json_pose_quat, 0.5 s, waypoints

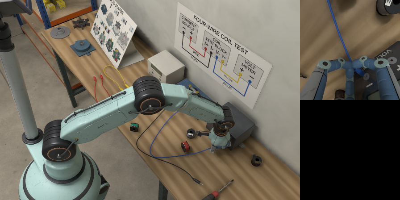R 552 -289 34, 9 0 -100, 96 28 9, 0, tips 0 -2 134, 9 7 133, -8 4 132. Base. Camera -86 -629 1173, 38 51 -77, 80 -60 0
{"arm": {"position": [0.552, -0.289, 0.034], "rotation": [0.036, 0.601, 0.798, 0.028], "gripper": 0.000, "thumb": [0.000, -0.002, 0.134], "index": [0.009, 0.007, 0.133], "middle": [-0.008, 0.004, 0.132]}, "base": [0.000, 0.000, 0.000]}

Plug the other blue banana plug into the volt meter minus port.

{"arm": {"position": [0.564, -0.289, 0.033], "rotation": [0.036, 0.655, 0.754, 0.031], "gripper": 0.013, "thumb": [0.000, 0.015, 0.117], "index": [-0.013, -0.007, 0.112], "middle": [0.012, -0.007, 0.113]}}
